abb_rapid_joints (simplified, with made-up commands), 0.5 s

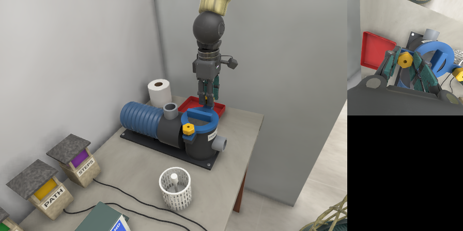R joints 146 46 -15 124 -77 -26 -101, 499 -509 192, 0 0 -100, 71 71 0, 33. Torso joints 817. Base. Camera 737 42 596, -15 -77 -62, -96 27 -11
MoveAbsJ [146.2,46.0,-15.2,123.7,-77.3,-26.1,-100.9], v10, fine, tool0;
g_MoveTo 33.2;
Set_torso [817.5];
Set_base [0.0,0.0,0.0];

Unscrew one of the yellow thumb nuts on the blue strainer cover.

MoveAbsJ [146.3,46.0,-15.1,123.6,-77.2,-26.1,-101.1], v10, fine, tool0;
g_MoveTo 51.4;
Set_base [0.1,0.0,0.0];
